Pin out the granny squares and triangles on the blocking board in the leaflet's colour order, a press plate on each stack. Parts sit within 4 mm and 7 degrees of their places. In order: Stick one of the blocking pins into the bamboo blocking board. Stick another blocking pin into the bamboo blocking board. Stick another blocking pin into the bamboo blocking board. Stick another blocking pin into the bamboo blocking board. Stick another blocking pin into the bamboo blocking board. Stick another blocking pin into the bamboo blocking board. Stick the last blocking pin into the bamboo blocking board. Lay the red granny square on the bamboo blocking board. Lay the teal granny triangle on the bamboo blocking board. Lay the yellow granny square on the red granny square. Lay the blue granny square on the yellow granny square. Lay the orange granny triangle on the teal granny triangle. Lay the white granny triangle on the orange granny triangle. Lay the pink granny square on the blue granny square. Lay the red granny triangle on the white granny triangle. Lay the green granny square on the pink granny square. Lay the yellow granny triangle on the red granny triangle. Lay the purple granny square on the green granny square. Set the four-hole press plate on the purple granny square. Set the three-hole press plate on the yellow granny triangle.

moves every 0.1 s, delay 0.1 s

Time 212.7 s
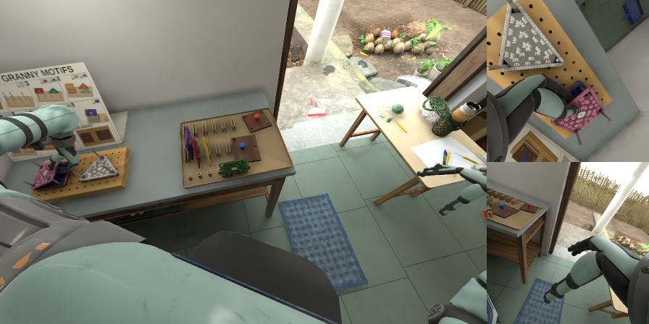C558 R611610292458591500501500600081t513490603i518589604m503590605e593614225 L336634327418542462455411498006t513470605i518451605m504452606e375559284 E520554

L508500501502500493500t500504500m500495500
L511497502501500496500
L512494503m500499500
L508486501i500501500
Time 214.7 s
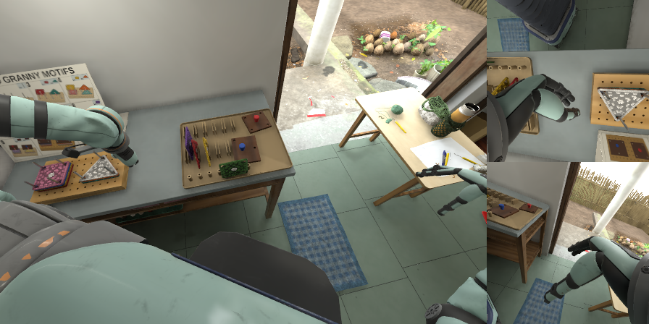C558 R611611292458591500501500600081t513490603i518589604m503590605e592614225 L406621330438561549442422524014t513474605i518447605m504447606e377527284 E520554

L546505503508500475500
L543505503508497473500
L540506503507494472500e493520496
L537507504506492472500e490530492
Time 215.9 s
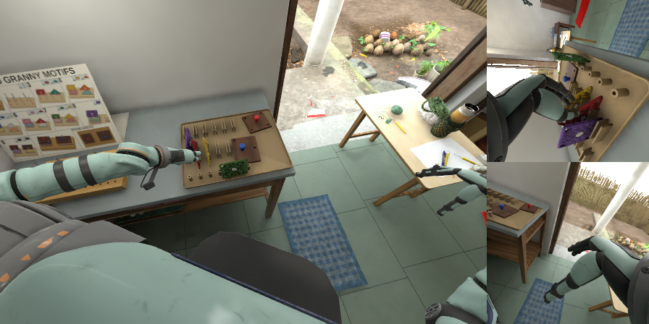C558 R611611293458591500501500600081t513490603i518589604m503590605e592614226 L451634337497582557401506487014t513474605i518447605m504447606e373573271 E520554

hold
L499499500
L499499500500500499500
hold
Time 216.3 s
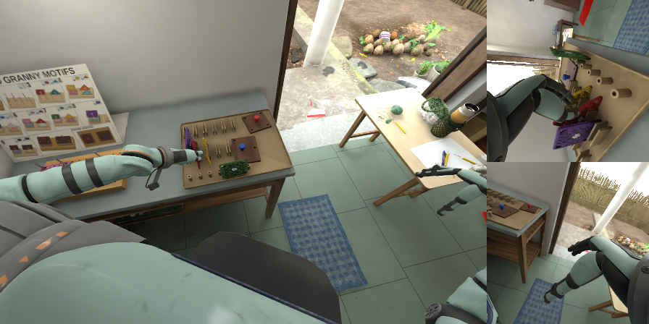C558 R611611292458591500501500600081t513490603i518589604m503590605e592614226 L451636339498582557401508485014t513474605i518447605m504447606e374576271 E520554

L501498499
hold
L500498499
hold
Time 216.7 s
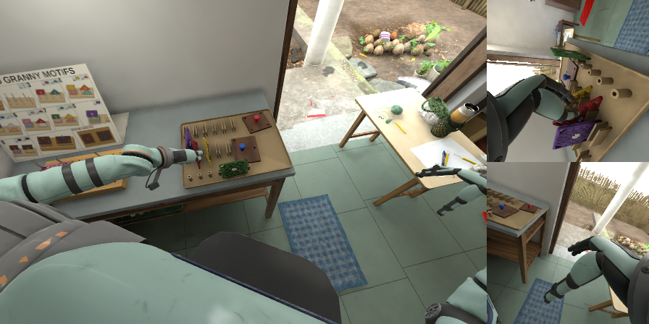C558 R611611292457591500501500600081t513490603i518589604m503590605e592614226 L452636339499582557401509485014t513474605i518447605m504447606e374576271 E520554

hold
L500504503501500500500
L499510507501501500500
L499511507
L500510507
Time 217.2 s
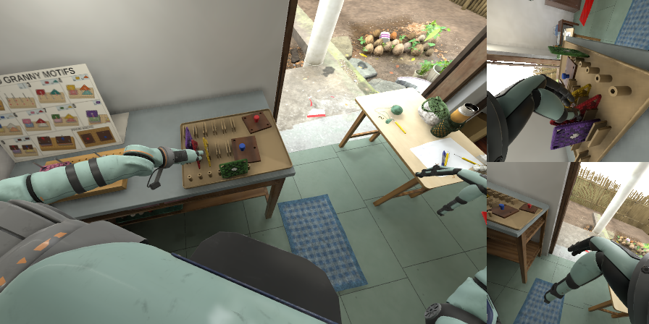C558 R611611293458591500501500600081t513490603i518589604m503590605e592614226 L451639340499582557401509486014t513474605i518447605m504447606e375577272 E520554

L500507505
L500504503
hold
hold
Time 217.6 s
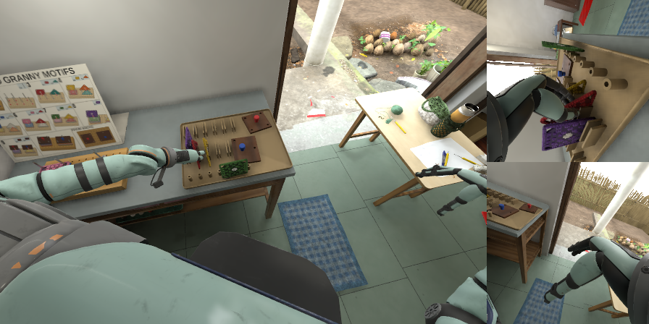C558 R611611292458591500501500600081t513490603i518589604m503590605e592614225 L451643343499582557401509486014t513474605i518447605m504447606e376579274 E520554

hold
Lt500493499i500505500m500506499
hold
Li500505500m500506500
Lt499496500i500505500m500505500
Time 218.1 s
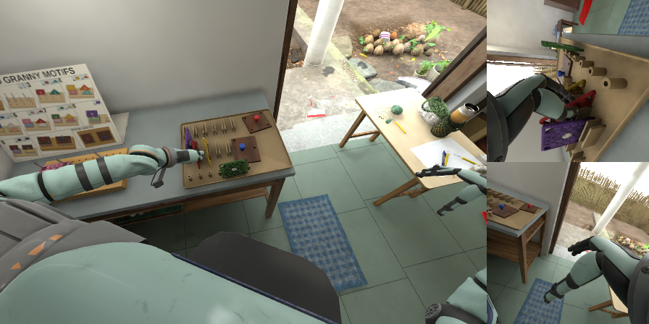C558 R611611292458591500501500600081t513490603i518589604m503590605e592614226 L451643343499582557401509486004t513469604i518452606m504452605e376579275 E520554

Lt499501500i500503500m499500500
Lt500497499i499503499m500501499
Lt501492497i499505497m500502498
hold
L499495499i500506498m500503499
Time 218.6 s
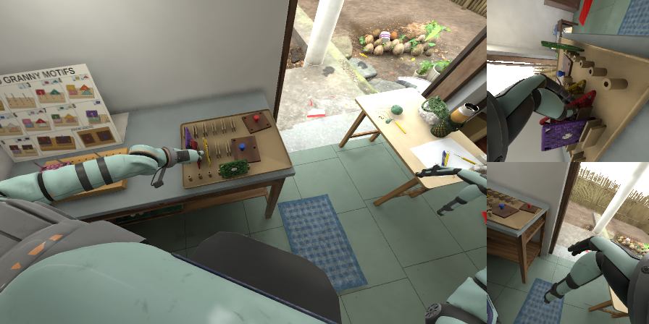C558 R611611292457591500501500600081t513490603i518589604m503590605e592614226 L451643343499582557401509486002t513468604i518453605m504453605e376579275 E520554

L499487499
L500477499
L500466498i499506498m500504498
L499457499500500501500
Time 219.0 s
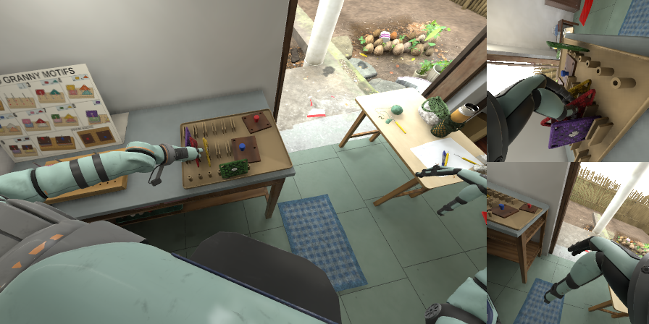C558 R611611292458591500501500600081t513490603i518589604m503590605e592614225 L451636343499582557401509486002t513468604i518453605m503453605e374572275 E520554

L499450499499500504500
L492455498497499511500
L482467497495498520500
L472478497493495525500
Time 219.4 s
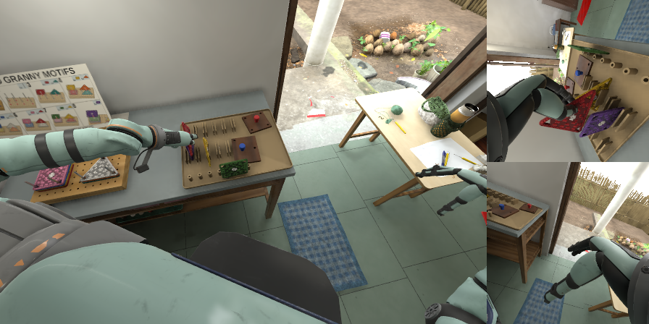C558 R611611292458591500501500600081t513490603i518589604m503590605e592614226 L449618343492583555401500486002t513468604i518453605m503453605e372556280 E520554

L465485497491491526500
L461489496490487524500
L458492496489484521500
L457495496488482519500
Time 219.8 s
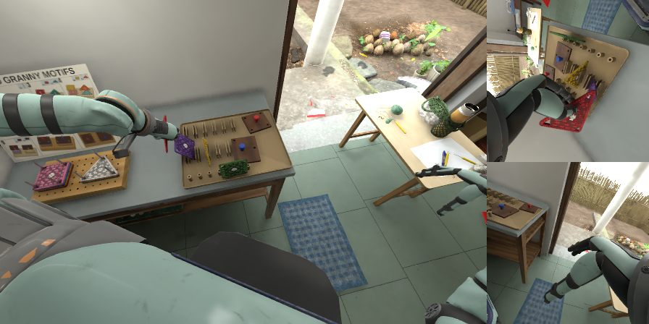C558 R611611292457591500501500600081t513490603i518589604m503590605e592614225 L434611341455579541411462476002t513468604i518453605m503453605e375536285 E520554

L457497496487481518500
L457499497486480516500
L457500498485478514500
L458502498485478513500
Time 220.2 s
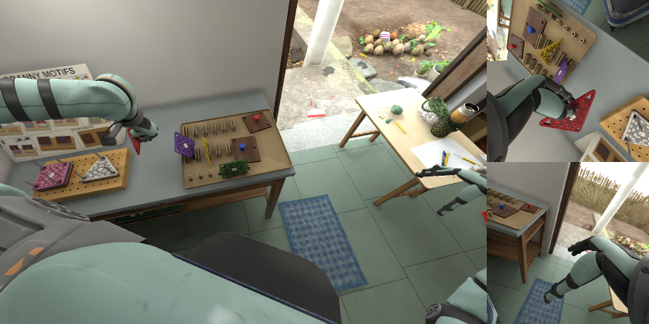C558 R611611292458591500501500600081t513490603i518589604m503590605e592614226 L412610339426567505436433463002t513468604i518453605m503453605e376537288 E520554

L460504497484478513500
L461505497483478512500
L462507498483478510500
L463509498483477509500
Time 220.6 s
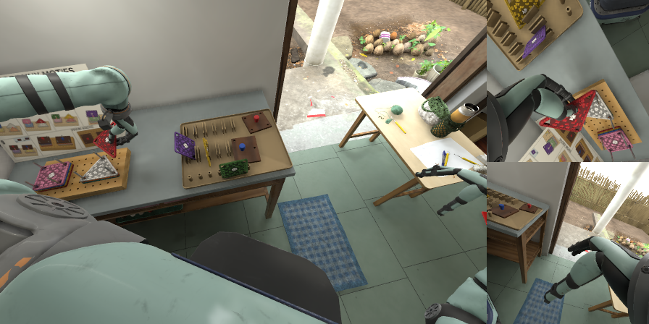C558 R611611292458591500501500600081t513490603i518589604m503590605e592614225 L394611337421550464462414465002t513468604i518453605m503453605e378546292 E520554

L464511498482477508500
L468513499483477506500
L472515499484476505500
L478515498487477504500
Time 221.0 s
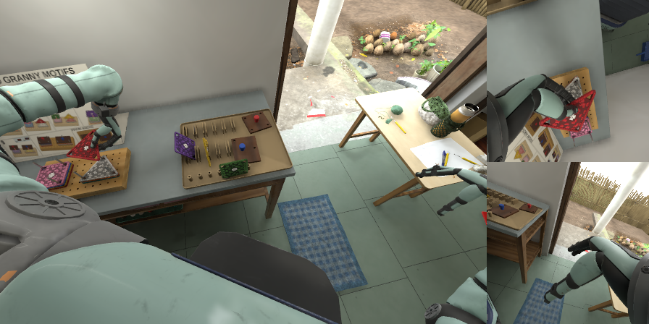C558 R611611292458591500501500600081t513490603i518589604m503590605e592614225 L379616336437528427481404479002t513468604i518453605m503453605e384557300 E520554

L486513499491480502500
L492512499494485501500
L497512499497491501500
L500509498499496501500
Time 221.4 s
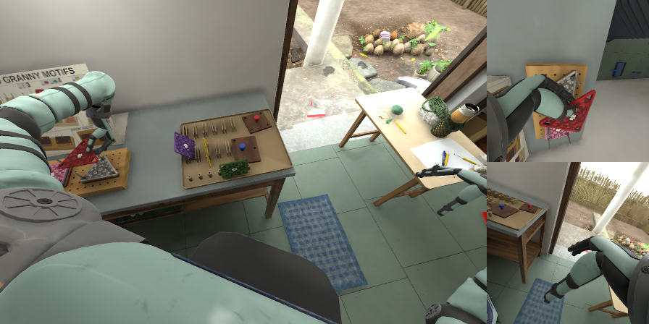C558 R611611292458591500501500600081t513490603i518589604m503590605e592614225 L374622335460516410488401488002t513468604i518453605m503453605e391565306 E520554

L500504498
hold
Lt500493498m500502499
hold
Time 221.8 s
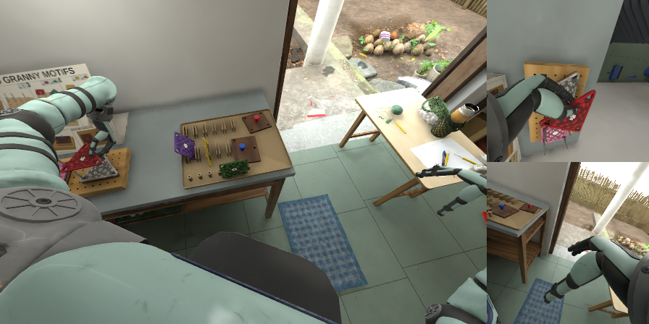C558 R611611292458591500501500600081t513490603i518589604m503590605e592614225 L374624335462515409489401488002t513468604i518453605m503453605e391566307 E520554

hold
L502502499502499496500
L503506500503499493500
L502507499502499495500
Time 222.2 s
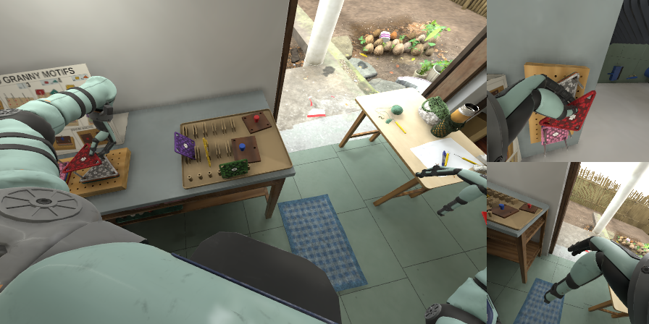C558 R611611292458591500501500600081t513490603i518589604m503590605e592614225 L374625335463518409485402487002t513468604i518454605m503453605e391567306 E520554

L501506499
L500506498
L500506498
L500506498
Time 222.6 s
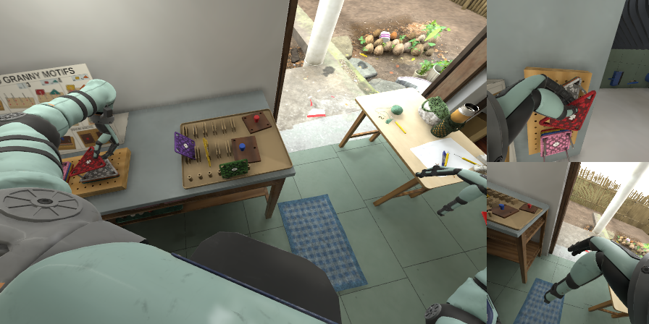C558 R611611292458591500501500600081t513490603i518589604m503590605e592614225 L375629335464520409482403486002t513468604i518454605m503453605e392569306 E520554

L500507498
L500508498
L500508499
L500504499
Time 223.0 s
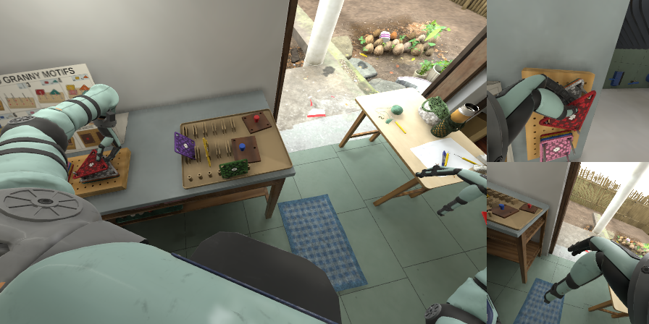C558 R611611292458591500501500600081t513490603i518589604m503590605e592614225 L374633335464520409482403486002t513468604i518454605m503453605e395572307 E520554

L501500499
hold
L501498499
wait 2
L500499498507500496500t500494498i500504498
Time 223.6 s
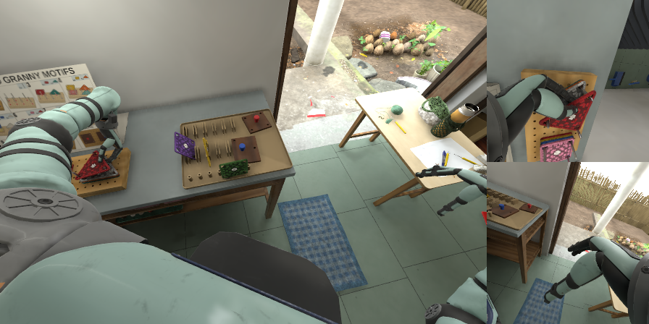C558 R611611292458591500501500600081t513490603i518589604m503590605e592614225 L374634335464520409482403486002t513468604i518454605m503453605e395573307 E520554

L499499497513500492500t500498500i500501500m500501500
L498498496515500491500t500501500i500499500m500499500
L499498497514500491500t500501500i500499500m500498500
L501499499513500492500t500502500i500498500m500498500
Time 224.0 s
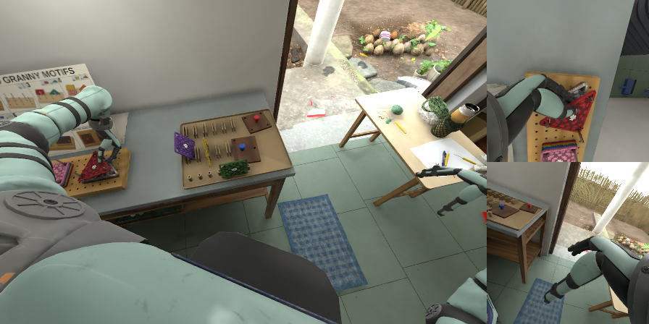C558 R611611292458591500501500600081t513490603i518589604m503590605e592614225 L374635334467540414472409469004t513469605i518452606m503452605e385567299 E520554

L502500500511500493500t500503500i500498500m500497500
L503500503509500494500t500506500i500494500m500495500e492499489
L504499506507500495500t500505500
L506497508
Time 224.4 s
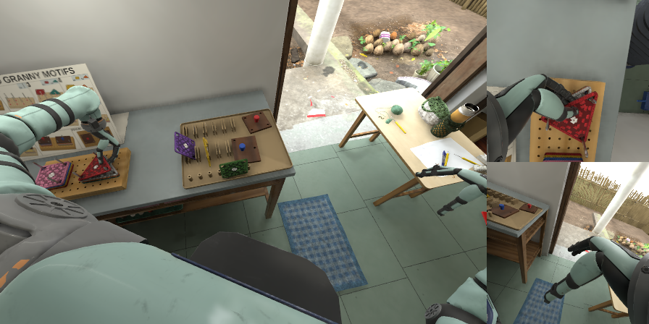C558 R611611292457591500501500600081t513490603i518589604m503590605e592614225 L375636336472555422463418455012t512473604i518448606m503448605e381565294 E520554

L507493508
L506488504500502499500
L505482500500505498500
L510479498499510495500
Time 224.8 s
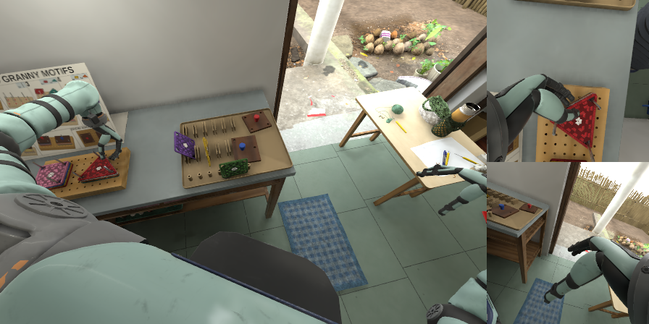C558 R611611292458591500501500600081t513490603i518589604m503590605e592614225 L377632339471557423460420455017t512475604i518446606m503446605e381563295 E520554

L518480496498516493500
L529481495498521490500
L538482495497524489500
L543484495497524488500
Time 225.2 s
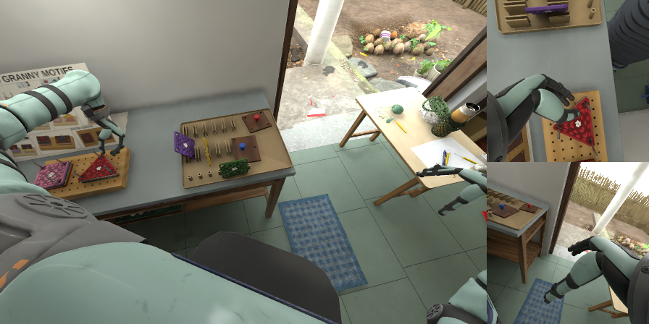C558 R611611292458591500501500600081t513490603i518589604m503590605e593614225 L387624338458560432440425471017t512475604i518446606m503446605e380559295 E520554

L545485494497524487500
L546487493498524488500
L548488494498523488500
L548489494497522487500
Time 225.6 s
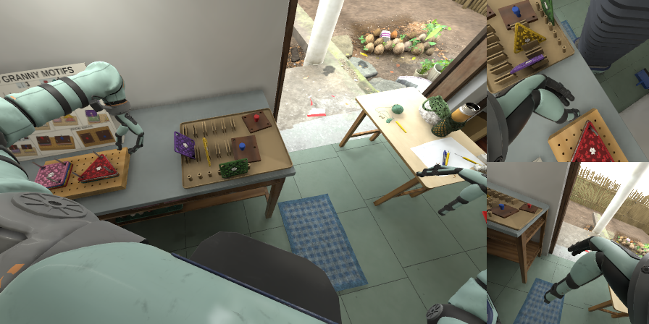C558 R611611292458591500501500600081t513490603i518589604m503590605e592614225 L406619336446566448422437500017t512475604i518446606m503446605e382559298 E520554

L548490493498522486500
L549492493498523486500
L549493493498523487500e518517516
L548493494499522486500e520520515
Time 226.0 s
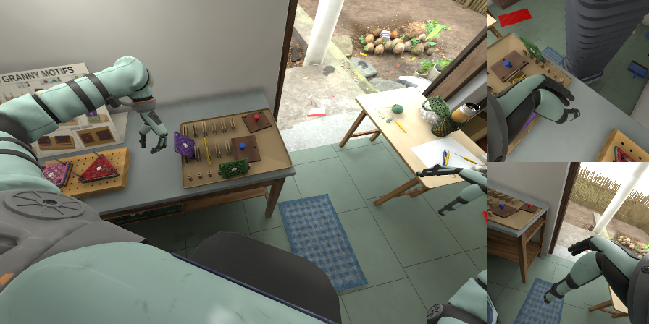C558 R611611292458591500501500600081t513490603i518589604m503590605e592614225 L428615334445576465417454531017t512475604i518446606m503446605e389564304 E520554

L547494494499521486500
L547495493499521486500
L547496493499522485500
L546497494499522485500
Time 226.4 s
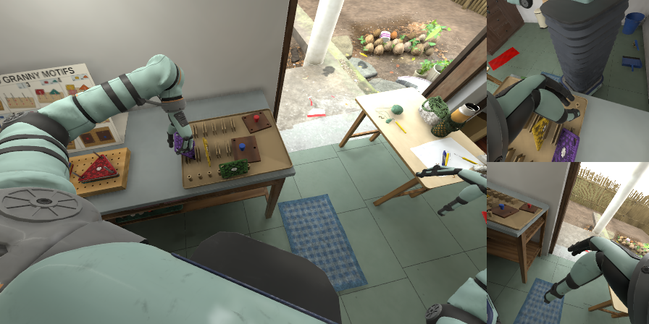C558 R611611292458591500501500600081t513490603i518589604m503590605e592614225 L447614332452585480422469555017t512475604i518446606m503446605e396570309 E520554

L545498494499522485500
L543500494500521484500
L542502494500521484500
L539504495500522484500
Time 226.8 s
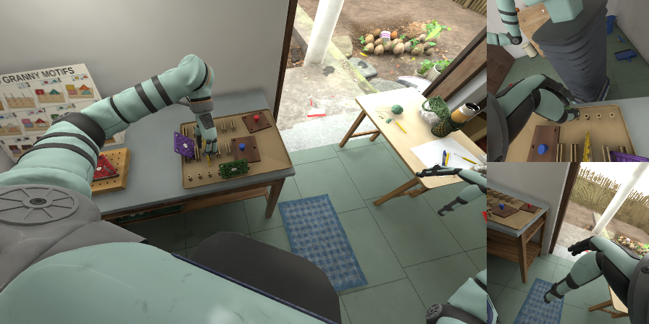C558 R611611292458591500501500600081t513490603i518589604m503590605e592614225 L470615330471596494444488582017t512475604i518446606m503446605e413579317 E520554

L534507496500521484500
L526509496501518485500e521515500
L517511497501515487500e512510499
L509512498500510491500
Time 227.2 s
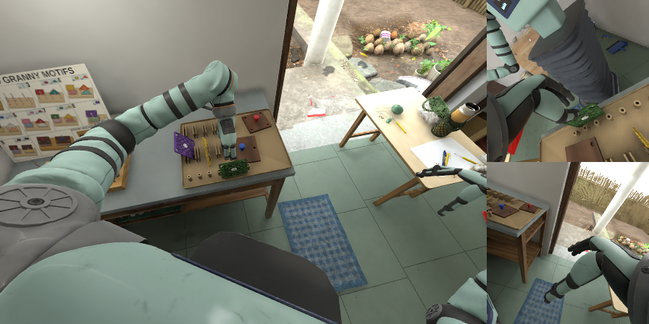C558 R611611292457591500501500600081t513490603i518589604m503590605e592614225 L485619329493600499470498595017t512475604i518446606m503446605e422586317 E520554

L503511499500506495500
L500506499
L499502499501500499500
hold
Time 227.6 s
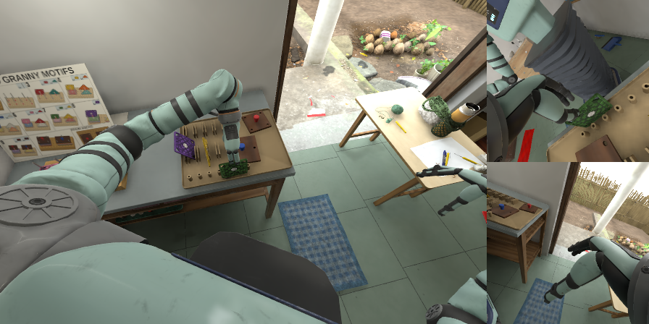C558 R611611292457591500501500600081t513490603i518589604m503590605e592614225 L487623329499600499478500597017t512475604i518446606m503446605e423588316 E520554

L499499499500500500500
hold
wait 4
L498499499
hold
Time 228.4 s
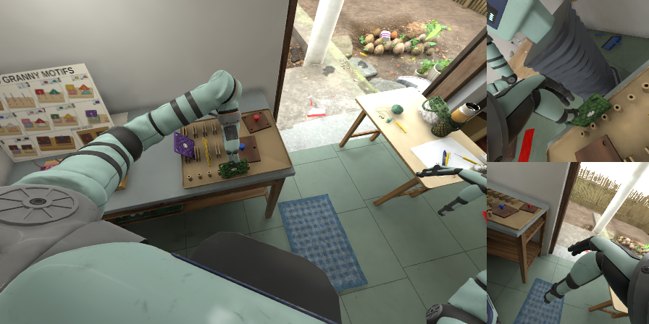C558 R611611292457590500501500600081t513490603i518589604m503590605e592614225 L486623329500600500477500597017t512475604i518446606m503446605e423588316 E520554

hold
hold
L499505499
L499511499500500499500
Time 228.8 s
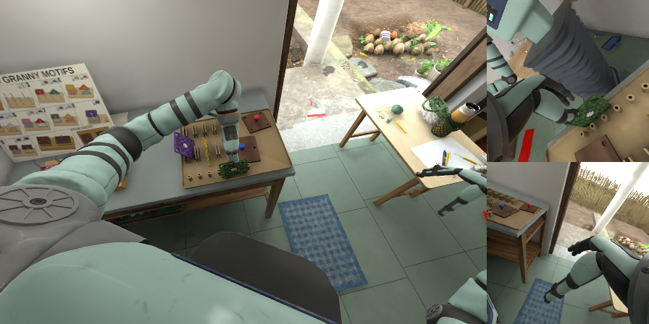C558 R611611292457591500501500600081t513490603i518589604m503590605e592614225 L486624329500600500477500597017t512475604i518446606m503446605e423589315 E520554

L499513499
L499512498
L499508499
L500505499
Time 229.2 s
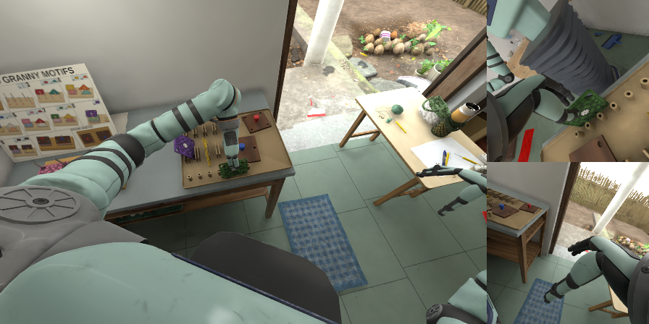C558 R611611292457591500501500600081t513490603i518589604m503590605e592614225 L486630328500600499477501597017t512475604i518446606m503446605e423592313 E520554

L500502499
hold
hold
Lt500497500i500504500m501503500
Lt500495500i500506500m501505500
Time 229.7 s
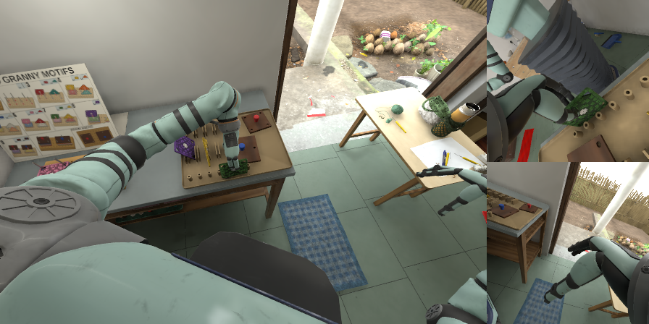C558 R611611292457590500501500600081t513490603i518589604m503590605e592614225 L486631328500600500477500597016t512475604i518446606m503447605e424593313 E520554

Lt500495500i500506500m500505500
Lt500495500i500506500m500505500
Lt500495500i500506500m500505500
Lt500495500i500507500m500505500
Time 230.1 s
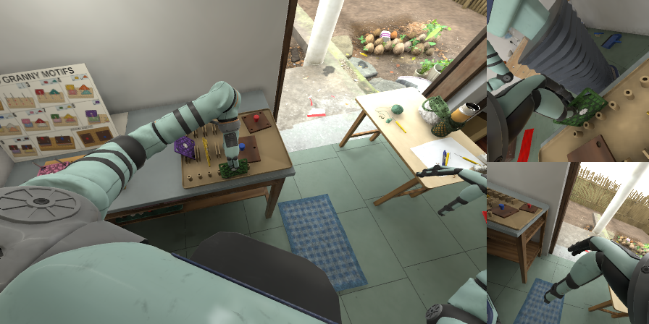C558 R611611292457590500501500600081t513490603i518589604m503590605e592614225 L486631328500600500477500597004t513470605i518453606m504453606e424593313 E520554

Lt500499500i500503499m500501500
Lt501495498i499504498m500501499
Lt501490496i499505497m500502498
Lt501488496
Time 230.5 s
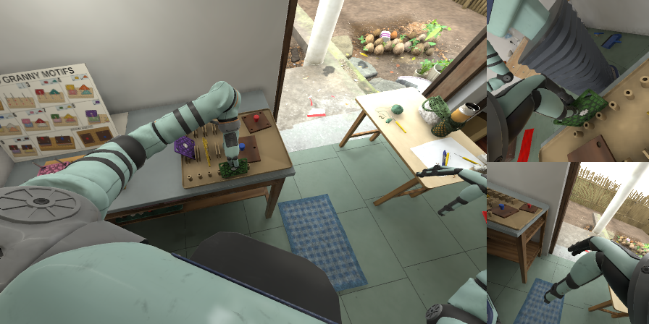C558 R611611292457590500501500600081t513490603i518589604m503590605e592614225 L486631328500600500477500597002t512471605i517457606m503454605e424593313 E520554

L499498499i500503498
L499491499t502490497
L500483499
L498475499502501499500
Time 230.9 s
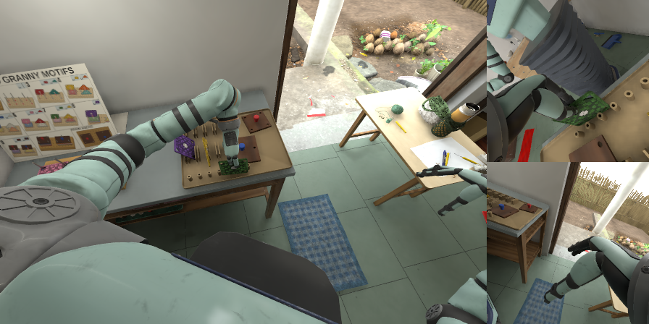C558 R611611292457590500501500600081t513490603i518589604m503590605e592614225 L486627328500600500477500597002t512470605i518457606m503454605e423591314 E520554

L493469499506500499500
L479472497514499500500e475488496
L463478496520497502500e462492486
L452484496521495505500e455490481
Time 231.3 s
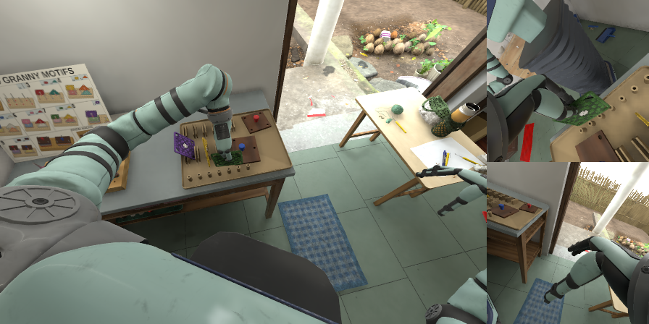C558 R611611292457590500501500600081t513490603i518589604m503590605e591614225 L477616328500598520476480595002t512470605i518457606m503454605e411585312 E520554

L447489496519494507500e455487478
L446492497517492510500e457483476
L446494497515490513500e461480475
L446495498513490514500e465478474
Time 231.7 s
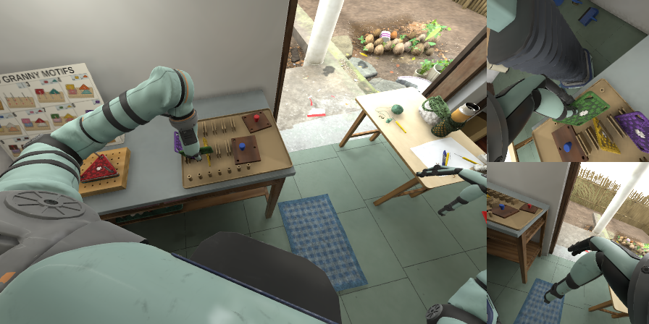C558 R611611292457590500501500600081t513490603i518589604m503590605e592614225 L453612328483588545470452582002t512470605i518457606m503454605e392578301 E520554

L445496498511489515500e469477474
L445498498510489516500e473477475
L445499498508488517500e477477477
L445499499507487517500e481477478
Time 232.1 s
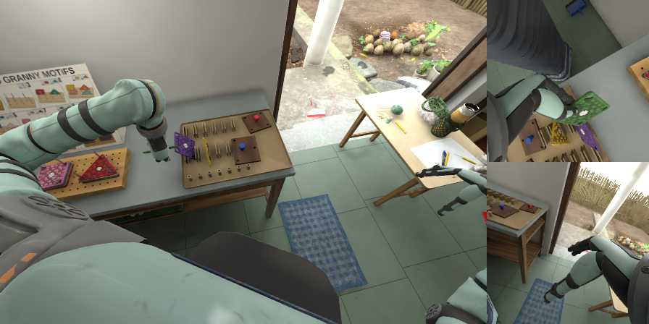C558 R611611292457590500501500600081t513490603i518589604m503590605e592614225 L432611328460575553470435570002t512470605i518457606m503454605e382571293 E520554

L445499499506487518500e484479479
L445500499505487518500e487482481
L444501499504486517500e489484482
L444502499504486517500e492489484
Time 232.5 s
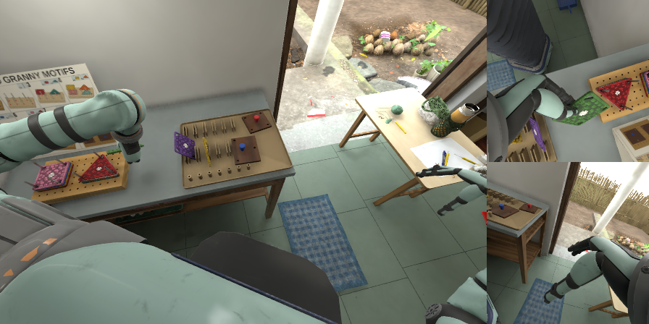C558 R611611292457590500501500600081t513490603i518589604m503590605e592614225 L403611328430555546476421557002t512470605i518457606m503454605e373561281 E520554

L444502500505485517500e493495484
L444503499506485515500
L444504499506484514500
L444505499507483513500e497509486
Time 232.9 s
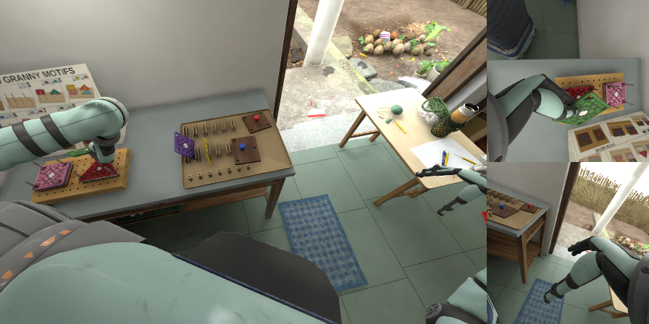C558 R611611292457591500501500600081t513490603i518589604m503590605e592614226 L378612328411534532483413545002t512470605i518457606m503454605e370560274 E520554

L445505500509482511500
L446507499511481509500
L447508499513480508500
L451509500514480506500t503490497i500502499
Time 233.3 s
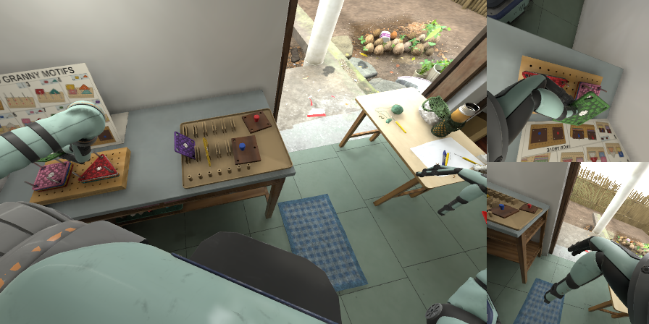C558 R611611292458591500501500600081t513490603i518589604m503590605e592614225 L354615328402518508485405526002t512470605i518457606m503454605e370565269 E520554

L457510500515480504500
L466512499514482503500
L474513499512486502500
L485513499508491500500
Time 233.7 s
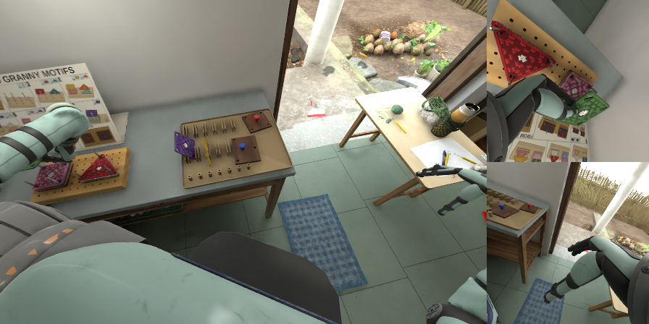C558 R611611292458591500501500600081t513490603i518589604m503590605e592614225 L339620328402515484485401502002t512470605i518457606m503454605e372570269 E520554

L494512499504495500500
L498508498502498500500
hold
hold
